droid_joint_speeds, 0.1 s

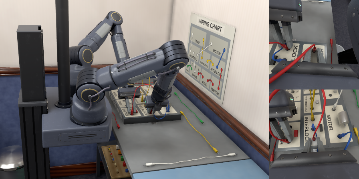R joints 10 59 29 111 -37 14 -50, 409 41 56, 1 59 -80, 100 0 2, 19. L joints 38 52 31 133 -27 6 -79, 310 61 53, 1 -68 -74, -100 0 -1, 18. Torso joints 534. Base. Camera -102 -1333 750, 27 89 -37, 96 -27 6

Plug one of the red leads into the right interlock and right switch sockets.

[0.31, -0.27, 0.28, 0.13, 0.07, 0.26, -0.12, 0.83, 0.54, -0.33, 0.48, 0.07, 0.06, 0.48, -0.08, 0.78, 0.000, 0.000, 0.000, 0.00]
